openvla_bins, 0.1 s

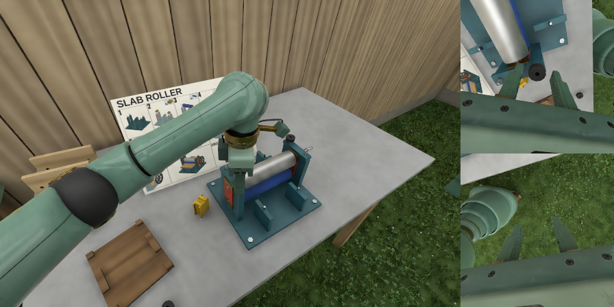R 376 44 339, -1 73 69, 87 -33 36, 48. L 21 63 498, 0 75 66, -1 66 -75, 44. Base. Head -6 43. Camera 563, 0 -73 -68

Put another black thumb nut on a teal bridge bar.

109 129 135 128 121 121 111 120 123 119 128 125 125 103 128 128 128 128 128
